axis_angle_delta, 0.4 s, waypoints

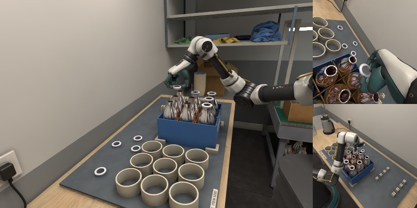R 496 -430 1152, 2 1 -100, 95 30 2, 21, tips 17 22 106, 17 72 107, 7 43 72, -10 41 64, -21 39 58. Base. Camera 408 422 1409, 20 -91 -36, -98 -20 -5

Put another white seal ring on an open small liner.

position: 0.9 -2.9 -0.8; rotation: -0.34 0.81 0.47 1.6; gripper: 2.0; thumb: 0.0 0.0 0.0; index: 0.0 -0.1 0.0; middle: 0.0 0.0 -0.1; ring: 0.0 0.0 -0.1; little: 0.0 0.0 0.0
base: 0.0 0.0 0.0
